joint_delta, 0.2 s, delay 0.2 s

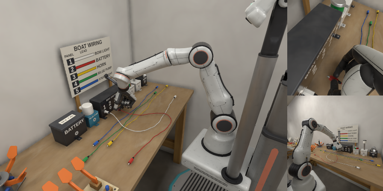R joints -23 18 96 -42 69 102, 653 189 851, 20 38 -90, 19 -92 -34, 0, tips 25 51 155, 26 79 157, 9 64 88, -14 61 79, -31 59 72. Torso joints 346. Base. Camera -109 814 1459, 58 -67 -46, -77 -64 -3

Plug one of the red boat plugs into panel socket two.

R510542440507516450500t501511495i502489494m500499502r500500501l500500500
